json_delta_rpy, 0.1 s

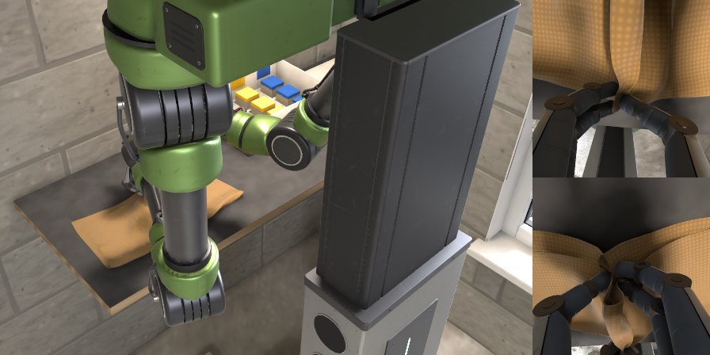R 565 3 47, -4 -1 -100, 1 -100 1, 0, tips 0 -17 142, 12 2 141, -12 -5 144. L 429 8 49, 3 1 -100, 2 -100 -1, 0, tips 0 5 139, 12 -11 145, -12 -11 144. Base. Camera -479 590 1025, 57 -53 -63, -67 -74 1

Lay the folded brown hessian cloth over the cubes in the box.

{"right": {"position": {"x": 2.1, "y": 1.1, "z": 22.3}, "rotation": {"roll": 0.0, "pitch": -0.9, "yaw": 0.2}}, "left": {"position": {"x": 2.6, "y": 1.2, "z": 22.4}, "rotation": {"roll": 0.1, "pitch": -1.1, "yaw": 0.0}}}
